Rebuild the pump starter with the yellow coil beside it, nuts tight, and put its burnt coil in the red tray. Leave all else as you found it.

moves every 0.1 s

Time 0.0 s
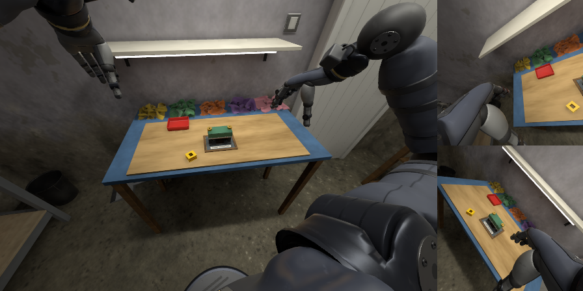C542 R553555345500600500449500586096t515488623i521606624m504606625r487607622l472604602e621559299 L435535345500600500551500414096t515512623i521394624m504394625r487393622l472396602e403518264 E469543

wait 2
Ri501500500r500489501l500498501
Ri502500500m501500500r500458494l502476507
Ri502500500m502500500r502437467l506446496
Rm502500500r503451448l507440468
Rl505463455
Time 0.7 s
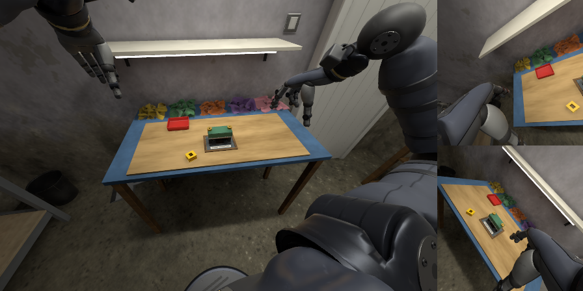C542 R553555345500600500449500586096t515488623i523605624m505606625r489549601l476561605e621559299 L435535345500600500551500414096t515512623i521394624m504394625r487393622l472396602e403518264 E469543

Rl501490466
Rl500500486
Rr500500498l500502495
Rr500501496l500501497
Li501500500r500511501l500502501
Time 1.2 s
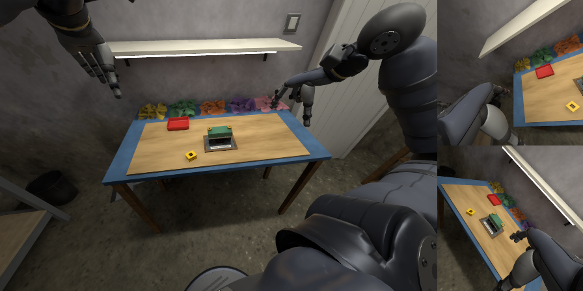C542 R553555345500600500449500586096t515488623i523606624m506606625r490540570l479539561e621559299 L435535345500600500551500414096t515512623i521394624m504394625r487393622l472396602e403518264 E469543

Rr500500498 Li502500500m501500500r500542494l502524507
Rr500500499 Li502500500m502500500r502563467l506554496
Lr503549448l507560468
Ll505537455
Ll501510466
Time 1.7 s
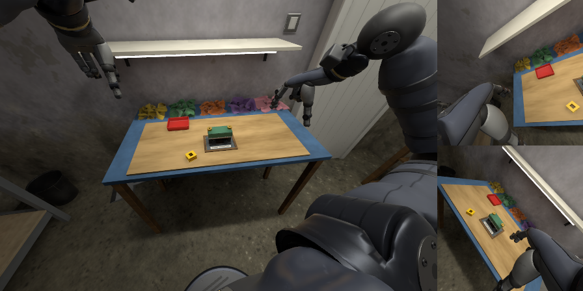C542 R553555345500600500449500586096t515488623i523606624m506606625r490540566l478539560e621559299 L435535345500600500551500414096t515512623i523394624m506394625r490460574l479462576e403518264 E469543

Ll500500486
Lr500500498l500498495
Lr500499496l500499497
L502501500501500498500
L506502501502500495500r500500498
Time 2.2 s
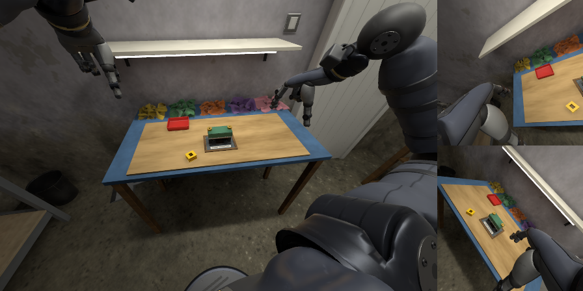C542 R553555345500600500449500586096t515488623i523606624m506606625r490540566l478539560e621559299 L436535346501600501551500414096t515512623i523394624m506394625r490459567l478461560e403518264 E469543

L510503502502501491500e496502498
L514504503503501487500e495502497
L519504503504500483500e493505497
L523504502504500479500e491507496
L526502501504499475500e489508495
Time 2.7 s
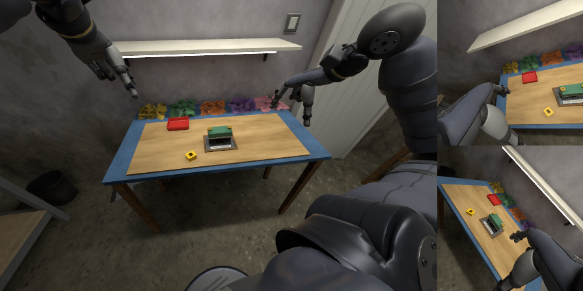C542 R553555345500600500449500586096t515488623i523606624m506606625r490540566l478539560e621559299 L444536347523597506550493413096t515512623i523394624m506394625r490460567l478461560e400520262 E469543

L529499499503498471500e488509494
L532494497502497466500e487510493
L534488495500497462500e486512492
L533482492498496458500e485513492
L530476490494494455500e485514491
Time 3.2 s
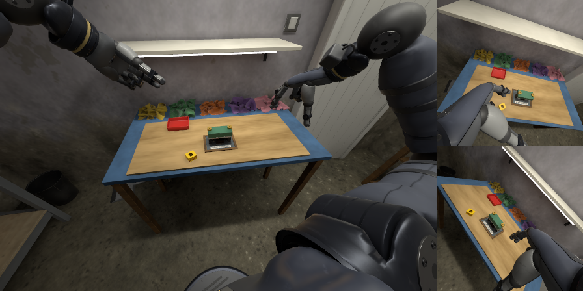C542 R553555345500600500449500586096t515488623i523606624m506606625r490540566l478539560e621559299 L465531345579560511540463416096t515512623i523394624m506394625r490460567l478461560e393526259 E469543

L524470488491493451500e484515489
L517464487488493448500e483516487
L507459487484492446500e484516487
L496456488480492443500e484516485
L485457491476493441500e484518484
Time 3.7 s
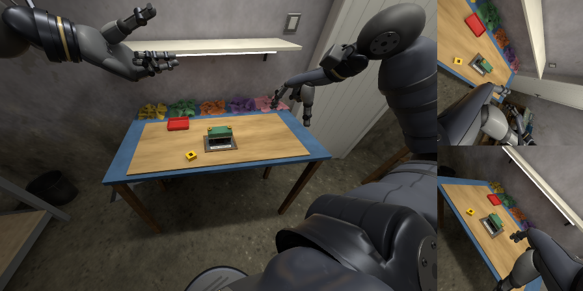C542 R553555345500600500449500586096t515488623i523606624m506606625r490540566l478539560e621559299 L473508339594473522493424435096t515512623i523394624m506394625r490460567l478461560e384534252 E469543

L473461495473494440500e485519484
L462468498472495440500e485519482
L452477501471496439500e486518481
L445487504470496439500
L440501505469496439500
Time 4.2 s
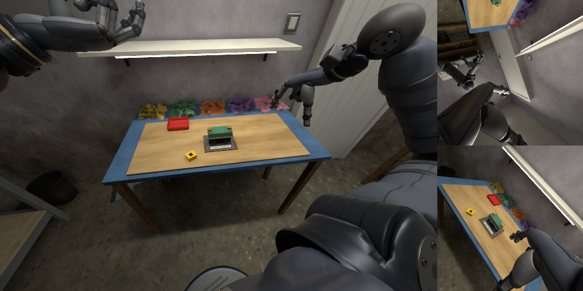C542 R553555345500600500449500586096t515488623i523606624m506606625r490540566l478539560e621559299 L449490341522424561418452469096t515512623i523394624m506394625r490460567l478461560e376542242 E469543

L439515505469496439500
L440528504470495440500e490517479
L443540501471493442500e491514478
L449551496472492443500e492514478
L456559490473490445500e494511478
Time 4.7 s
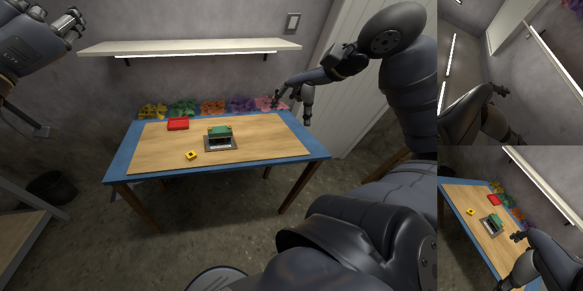C542 R553554345500600500449500586096t515488623i523606624m506606625r490540566l478539560e621559299 L417506343459478588411529466096t515512623i523394624m506394625r490460567l478461560e371550230 E469543

L463563484474488448500e495510480
L470566479475486452500e495508479
L478567473475484456500
L484564468476483460500
L489560464477482464500
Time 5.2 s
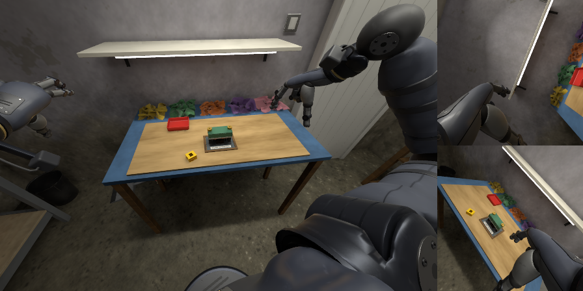C542 R553555345500600500449500586096t515488623i523606624m506606625r490540566l478539560e621559299 L401545331457560567472562427096t515512623i523394624m506394625r490460567l478461560e368557218 E469543

L493555461478482469500
L497549459480482473500
L499542460481482478500e498500485
L501536461482484482500
L502530464484485485500
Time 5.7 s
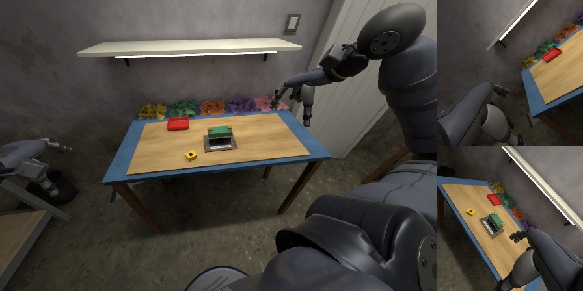C542 R553555345500600500449500586096t515488623i523606624m506606625r490540566l478539560e621559299 L399575306485596523529527408096t515512623i523394624m506394625r490460567l478461560e368558209 E469543

L502524468486487488500
L502518472488489491500
L502514478490491493500
L502510484493494495500
L501506490496496497500
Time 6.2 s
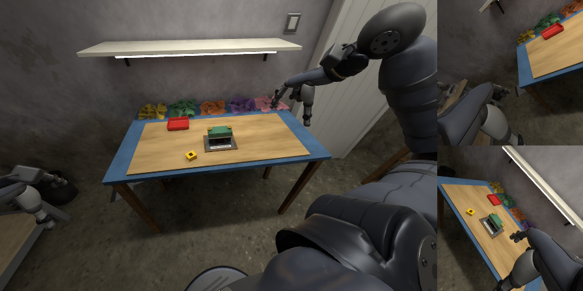C542 R553555345500600500449500586096t515488623i523606624m506606625r490540566l478539560e621559299 L401585291499600502549502413096t515512623i523394624m506394625r490460567l478461560e367559205 E469543

L500503495498498499500
hold
hold
hold
L500499500 B502500497
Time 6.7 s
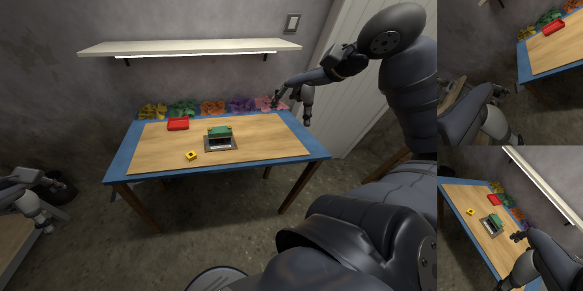C542 R553555345500600500449500586096t515488623i523606624m506606625r490540566l478539560e621559299 L401586290500600500551500414096t515512623i523394624m506394625r490460567l478461560e367559205 E469543

B509500487
B519500473
R500501502 L500501503 B529499459
L500502505 B538498447
B545498438
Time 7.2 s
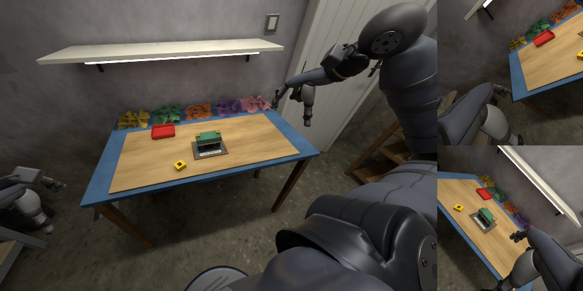C542 R554555345500600500449500586096t515488623i523606624m506606625r490540566l478539560e620559299 L401586290500600501551500414096t515512623i523394624m506394625r490460567l478461560e369559200 E469543

B550497433
B553497427
R501500500 B554496425
L501500501 B553496427
B550497431
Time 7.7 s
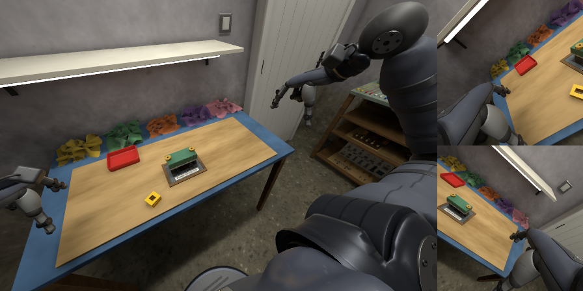C542 R554555345500600500449500586096t515488623i523606624m506606625r490540566l478539560e621559298 L401586290500600500551500414096t515512623i523394624m506394625r490460567l478461560e368559205 E469543

B546497439
B539498447
R500499499 B531498458
B522499471
L500498497 B512499485
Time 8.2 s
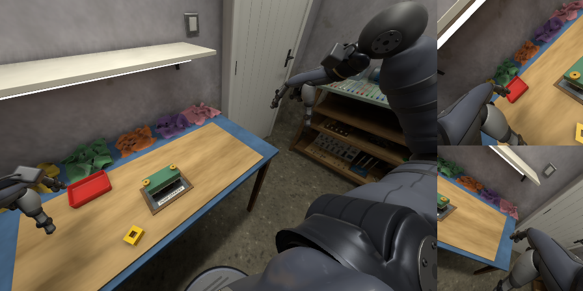C543 R554555345500600500449500586096t515488623i523606624m506606625r490540566l478539560e621559298 L401586290500600500551500414096t515512623i523394624m506394625r490460567l478461560e368559204 E469543

R499499498 L500499496
L500499496
R500499498
hold
hold
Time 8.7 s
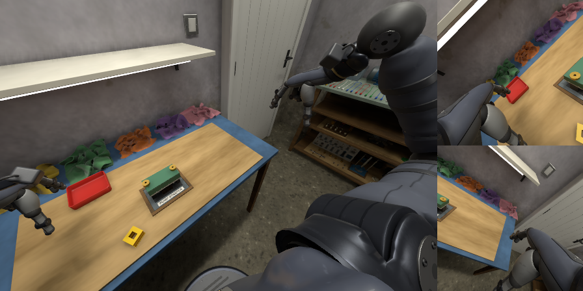C542 R553554345500600500449500586096t515488623i523606624m506606625r490540566l478539560e621559299 L401586290500600500551500414096t515512623i523394624m506394625r490460567l478461560e367559205 E469543

hold
hold
hold
hold
hold
B500500500 E509500
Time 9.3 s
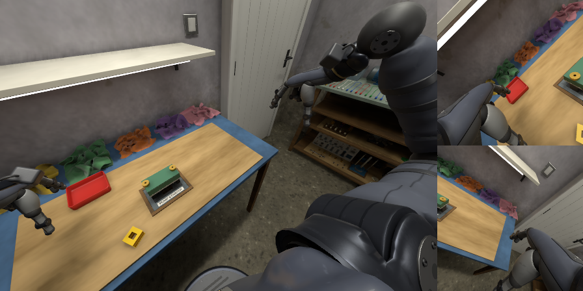C542 R553555345500600500449500586096t515488623i523606624m506606625r490540566l478539560e621559299 L401586290500600500551500414096t515512623i523394624m506394625r490460567l478461560e367559205 E469543

E532500
E563500
E588500
E596500
E582500
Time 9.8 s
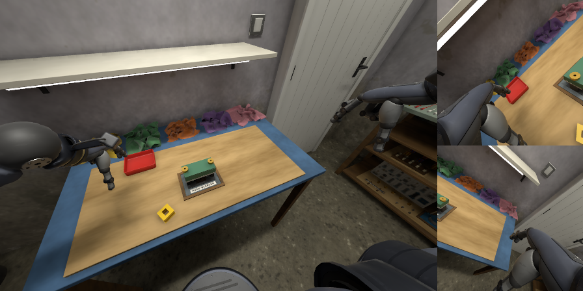C542 R587555323500600500479500598096t515488623i523606624m506606625r490540566l478539560e636559258 L425586318500600500521500402096t515512623i523394624m506394625r490460567l478461560e366559248 E487543

E553500
hold
hold
hold
hold
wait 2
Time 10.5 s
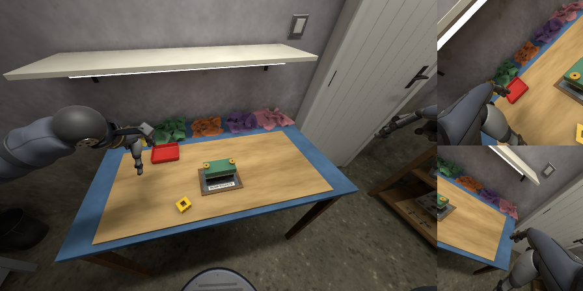C542 R603555305500600500497500600096t515488623i523606624m506606625r490540566l478539560e639559232 L443586331500600500503500400096t515512623i523394624m506394625r490460567l478461560e372559273 E498543

R496504505500503500500t500505501i500492501m500495500 L503501501500507500500t500495501i500508501m500505500
R491510512500508500500t500512501i500485501m500488500 L508503501500517500500t500488501i500515501m500512500
R484519522500514500500t500512501i501486500m500488500 L515505503500530500500t500488501i500514500m500512500
R477526531500520500500t500513500i501489500m500488500 L520507504500541500500t500487500i501511500m500512500
R473531537500524500500t500512500i500488500m500488500 L523508505500548499500t500488500i501512500m500512500
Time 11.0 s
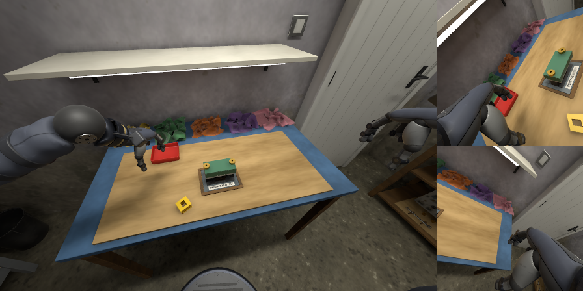C542 R596562314500600500517500599074t515502624i524589625m506593625r490540566l478539560e640554238 L449588332499600500462500407074t515498624i523411625m506408625r490460567l478461560e371560271 E498543

R472533540500525500500t500513500i500487500m500488500e494466544 L524508505500550499500t500487500i500513500m500512500
R471533540500526500500t500512500i500488500m500488500e488458551 L525508506500550499500t500488500i500512500m500512500
R472532540501526500500t500511500i500495500m500488500e479453556 L525508505500550499500t500489500i500505500m500512500
R472533540501526500500t500508500i500496500m500495500e469450559 L524508505500551500500i500504500m500505500
R471533540501526500500t500502500m500496500e458451562 L524507505501551500500t500498500m500504500
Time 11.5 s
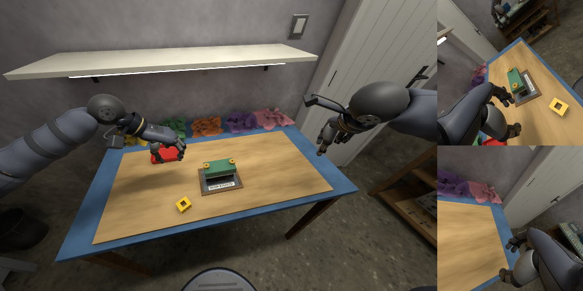C542 R581580336500600499560501580040t515520624i524574625m506575625r490540566l478539560e631531267 L462592334500600500403499475040t515481624i524426625m506426625r490460567l478461560e380566283 E498543

R472533540501526500500t500499500i500499500m500499500e447458562 L525508505500551499500t500501500i500501500m500501500
R472532539501526500500t500505499i500496499m500495499r500500499l501500499e443474560 L525508505500550499500t500495499i500503499m500505499r500500498l501500499
R473530538501525500500t500502500i500499500m500499500r499500500l501500500 L525508505501550500500t500498500i500501500m501501500r500500499l501500500
R475528534501523500500t500507499i499497500m500497499r500500499l500500499 L525509504501550500500t500493499i500504500m500503499r500500499l500500499
R482521525501517501500t500499500i500502500m500501500r500500501l500500501 L526508504500551500500t500501500i500499500m500499500r500500501l500500501e556494532
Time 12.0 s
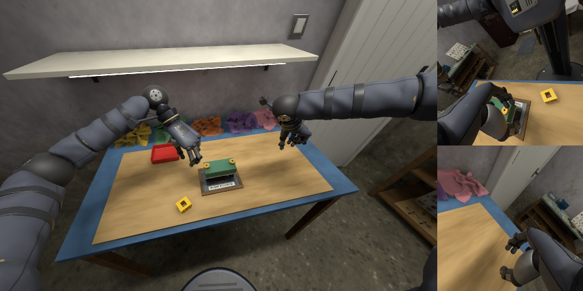C542 R567597356501600500590500544033t515523624i524571625m506571625r490540566l479539560e602520297 L475597337500600500423500564033t515477624i524429625m506429625r490460566l479461559e405569303 E498543

R488513515500510501500i500502500r501500500l501500500e481513519 L525508504500550500500i500498500l500500501e554477529
R495505506r500500501l501500500e493509509 L525506503501548500500l501500500e551465523
R499501500501501500500e499503502 L522506503501544500500e548464516
R500499499501500500500 L516506502501532500500e536473510
L508505502500519500500e522484505
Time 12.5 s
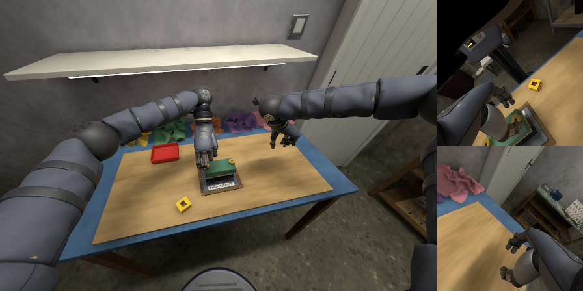C542 R563601360500600500593500536036t515522624i524572625m506572625r490540567l479539560e596524303 L487601339500600500494500600036t515479624i524428625m506428625r490460566l479461560e430555315 E498543

Rr500500499 L502503501500509500500e510493502
hold
hold
hold
L502503502e503499501
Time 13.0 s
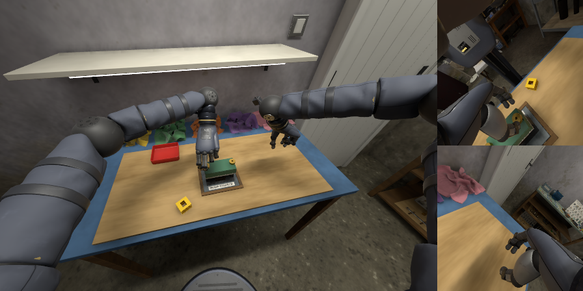C542 R563601360500600500593500536036t515522624i524572625m506572625r490540566l479539560e597524303 L488602339500600500502500600036t515479624i524428625m506428625r490460566l479461560e433553315 E498543

L504507505e506498501
Re500499499 L503511504e506497501
L502513502e502500499
L501511501e501503500
L500508500
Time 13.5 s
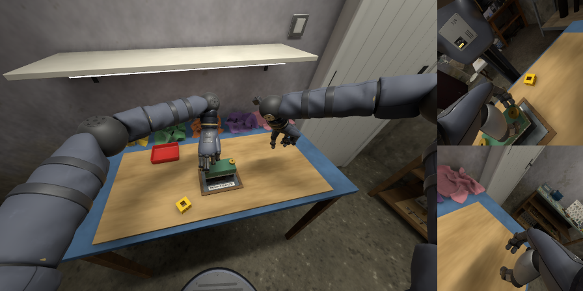C542 R563601360500600500593500536036t515522624i524572625m506572625r490540566l479539560e597523303 L489607340500600500502500600036t515479624i524428625m506428625r490460566l479461560e435553315 E498543

L499507500
L500506500
L500503500
R500500500
hold
Lm500499501
L500501500t500500501
L500502500
L500504500
hold
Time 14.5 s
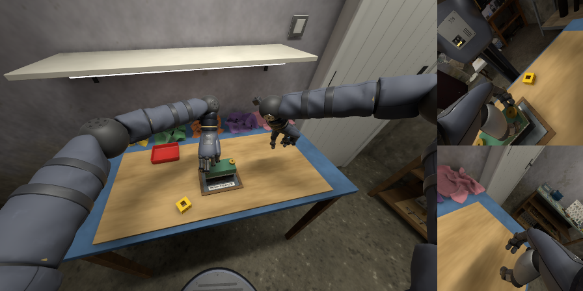C542 R563601361500600500593500536036t515522624i524572625m506572625r490540566l479539560e597524303 L489609341500600500502500600036t515479625i524428625m506428625r490460566l479461560e436554316 E498543

Lm501498501
hold
Lt499500500
Lt499495500i500503501m500503501
L499502500t499494499i500504500m500504500
L499499500500500500500i500505500m500505500
L499499501500499500500t500494500i500506500m500505500
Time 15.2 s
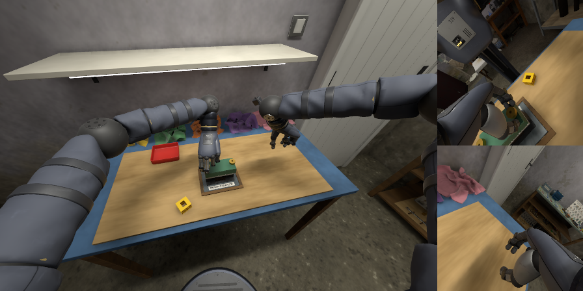C542 R563601360500600500593500536036t515522624i524572625m506572625r490540566l479539560e597524303 L489609340500600500502500600026t515473624i524432625m507432625r490460566l479461560e435554315 E498543

Lt500501500i500505500m500505500
Li500506500m499500500
L500500500500499500500t500503500i500506500m500500499
Lt501496499i499502499m500504498
L500500501500498500500t501487498i499505498m500508498r500500498l500500498
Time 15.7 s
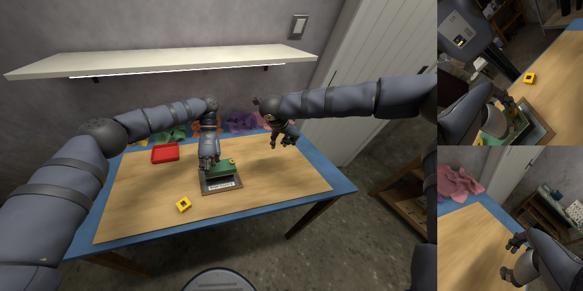C542 R563601361500600500593500536036t515522624i524572625m506572625r490540566l479539560e597523303 L489609340500600500500500600024t515474624i524437626m506433625r490460566l479461560e435554315 E498543

L500499500500492500500t502480494i498509496m499511496r500500497l500500497
L500499501500484500500t502482494i498510497m499512496r500500497
L500499501500476500500t502483494i498510496m500512495r500500497l501500497e480500496
L500499500500469500500t501484495r500500497
L500499501500460500500i498511497r500500497l500500498e464499491
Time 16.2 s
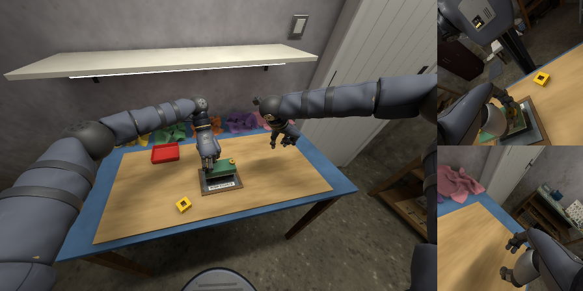C542 R563601361500600500593500536036t515522624i524572625m506572625r490540566l479539560e597524303 L489609340499600500467500594016t516467623i524438625m507434625r491460562l480461555e427555314 E498543

L501499501500456499500m499513495r500500497l500500498
L501499502500470499500
L500499502r500499497l500499498
hold
hold
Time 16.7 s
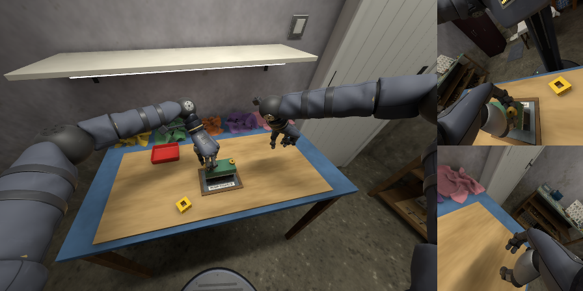C542 R563601361500600500593500536036t515522624i524572625m506572625r490540566l479539560e597524303 L489609340500600499431500572016t516467623i524438626m506435625r491460558l479460552e416555311 E498543

L502499502501485500500r499499499l500499499
L503499501501469500500e475493490
L502499501501457500500
L502499502501451500500t498483494m500510496r500499499l500499499
L502499502501453499500e472481483
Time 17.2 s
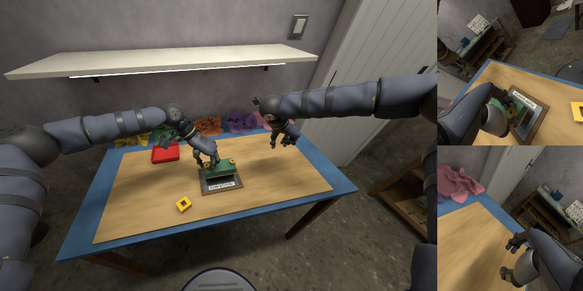C542 R563601361500600500593500536036t515522624i524572625m506572625r490540566l479539560e597523303 L489608340499600500403499524016t517468624i524438626m506436625r490459557l478459551e403551305 E498543

L501499502501457499500e482468486
L501499503500460499500
L500499503500465499500
L500499503501469500500e506466496
L500499503501470500500e512464498
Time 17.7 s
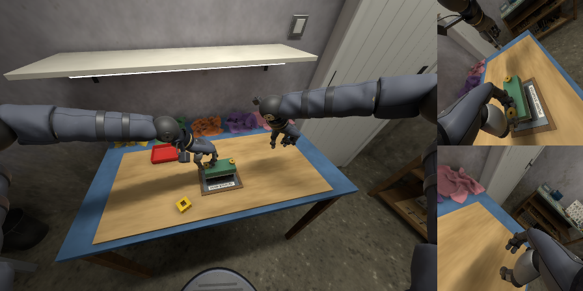C542 R563601361500600500593500536036t515522624i524572625m506572625r490540566l479539560e597523303 L490609340499600499413499451017t517469624i524439625m507436625r490458556l478458551e399535300 E498543

L500499502501470500500
L499499502500469500500
L499499503500468500500t498481494i499508497r500499500
L499500503501464501500
L499499503501456501500e524500514
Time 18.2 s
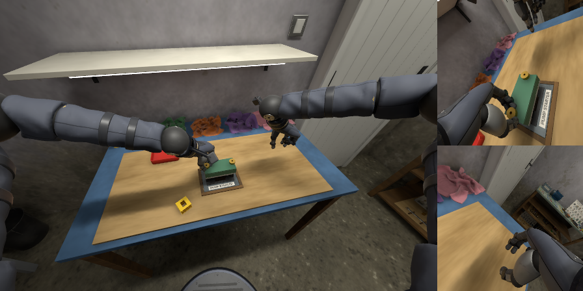C542 R563601361500600500593500536036t515522624i524572625m506572625r490540566l479539560e597523303 L490609340500600499457499410016t515469624i524439625m507436625r490457556l478458551e404530302 E498543

L499499503501449501500
L498500502501447501500e542498518
L498499502501447501500
L497499502500446501500e546502515
L497499501500446501500
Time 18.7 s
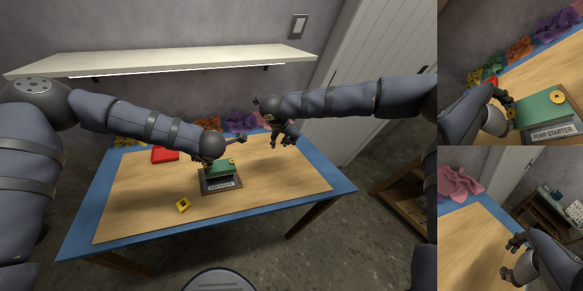C542 R563601361500600500593500536036t515522624i524572625m506572625r490540566l479539560e596523303 L490608340501600499542499409017t514470624i524440625m507436625r490457556l478458551e425530310 E498543

L497499500500446501500
L498499500500456502500e531510507
L498499499500477502500
Lt502480493
hold
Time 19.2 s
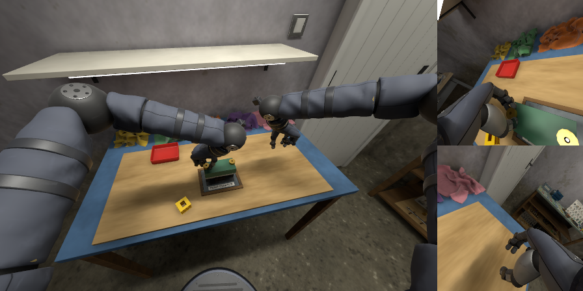C542 R563601360500600500593500536036t515522624i524572625m506572625r490540566l479539560e596523302 L490608340500600500586500448016t514469624i524440625m507436625r490457556l478458551e437534313 E498543

hold
Lt501489497i499504499m499506498
L497499498500504500500t499499500i500501500m500501500
L497499498500520500500t499502500i500499500m500499500
L498500498500538500500t499502500i500498500m500497500e475490494
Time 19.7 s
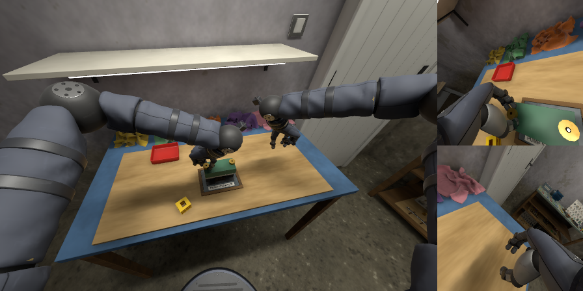C542 R563601360500600500593500536036t515522624i524572625m506572625r490540566l479539560e596523302 L490608340500600500574500433020t514472624i524438625m506435625r490457556l478458551e435533313 E498543

L498500498500551500500t499503500i500496500m500496500
L499499499500558500500e454490486
L499500499500561500500t500502500
L500500499500561500500i500497500r500501502l500501501e447498479
L500500499500557500500t501501500i500497500r500503503l501503503
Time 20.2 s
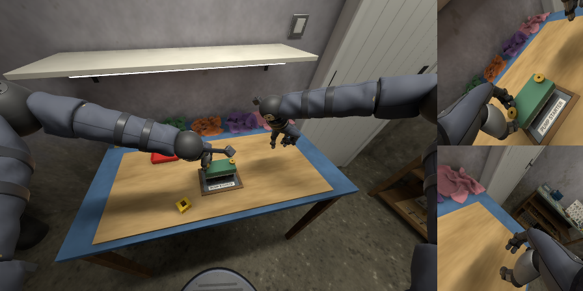C542 R563601360500600500593500536036t515522624i524572625m506572625r490540566l479539560e597523303 L490608340499600499477499403027t514475624i524434625m506431626r490458557l478459551e412529305 E498543

L500499499501553499500r500502506l500501504e467496481
L500499499501546499500i499498500l500501503e481489485
L500499500500536499500r500500503l500499504
L500499501500530499500r500500502l501501504
L500499501500527499500r500500502l501501504
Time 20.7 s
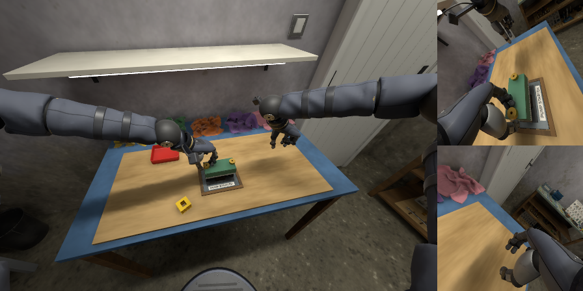C542 R563601361500600500593500536036t515522624i524572625m506572625r490540566l479539560e597523303 L490608340500600499422499438029t515475624i523431625m506431626r490460563l478460557e402526299 E498543

L500500501501527500500r500500502e487526501
L500500500501530500500r500500502e485546504
L498501500500533500500r500500502
L499500500500533500500
L501500499500537500500
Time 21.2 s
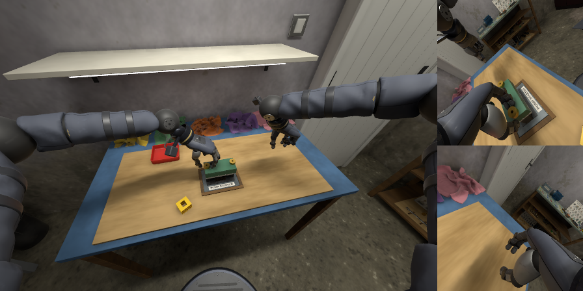C542 R563601360500600500593500536036t515522624i524572625m506572625r490540566l479539560e597523302 L490608340500600500401500489029t515475624i523431625m506431626r490460566l479461560e399544301 E498543

L501500499500545500500e522524516
L500500500500552500500
L500500500500557500500e543513522
L500501500500559500500
L501500500500560500500e555502519
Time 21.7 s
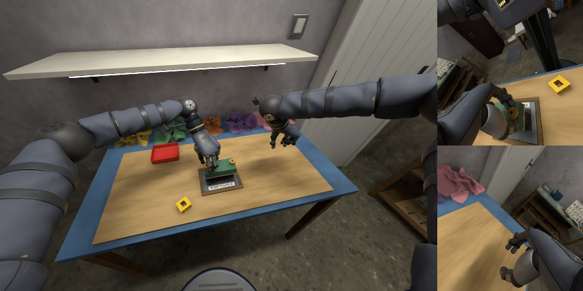C542 R563601360500600500593500536036t515522624i524572625m506572625r490540566l479539560e597523302 L489608340500600500434500575029t515475624i523431625m506431626r490460566l479461560e417553311 E498543

L501500500500553501500
L500499500501531501500
L499500500
hold
L499500500500500501500
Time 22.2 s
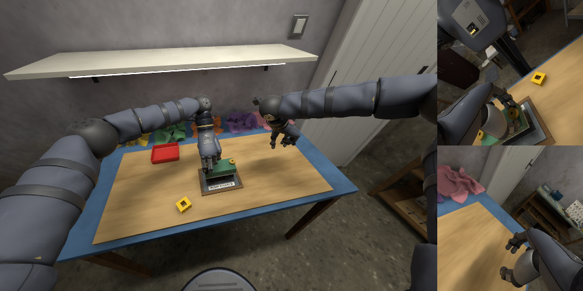C542 R563601361500600500593500536036t515522624i524572625m506572625r490540566l479539560e597523303 L490608340500600500478500597029t515475624i523431625m506431626r490460566l479461560e430553314 E498543

hold
hold
Lt500495500i500505500m500506500
hold
L499500500500499500500t500495500i500505500m500506500
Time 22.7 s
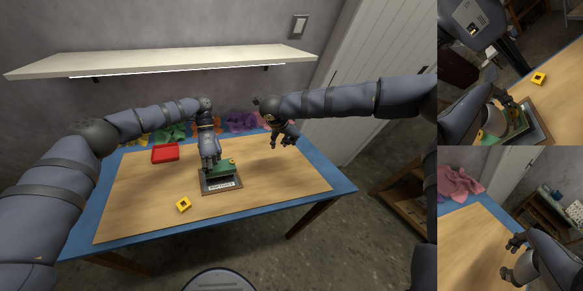C542 R563601360500600500593500536036t515522624i524572625m506572625r490540566l479539560e597523303 L490608340500600500478500597021t515472625i523436625m506436626r490460566l479461560e430553314 E498543

Lt500501500i500505500m500506500
L500500500500499500500i500505500m500501499
L500500500501495500500t501496499i500501499m500503498
L500500501501477500500t502486496i499504498m499506497r500500498l500500498e478498495
L499500501500457500500t502479494i499508497m499510496r500500497
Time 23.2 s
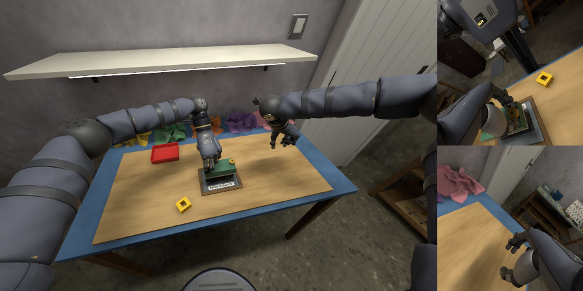C542 R563601360500600500593500536036t515522624i524572625m506572625r490540566l479539560e597523303 L489608340499600500455499589018t515470624i524437625m506438625r490460565l479461559e426553313 E498543

L499500500500446500500i498510497m499510496l501500497e450498484
L499500499500442499500t502480494i498511497m500511496r500500497
L499499500500443499500r500500497l501499497e452488477
L499500500500445500500i498511496r500500497
L500500500500453500500r500500497l500500498e474472482
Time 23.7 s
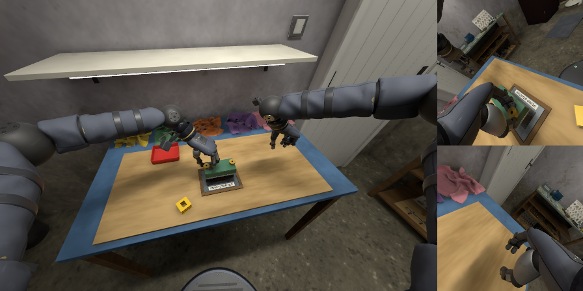C542 R563601361500600500593500536036t515522624i524572625m506572625r490540566l479539560e597524303 L489609340499600500401499517017t514469624i524438625m506438626r490460561l479460555e402549304 E498543

L500499499500462499500r500500497l500500498
L500499500500467499500e494466490
L500500500501468500500
L500500499501470500500t504480493m499511495r499499498l500499499e504470495
L500500499500471500500e503486498
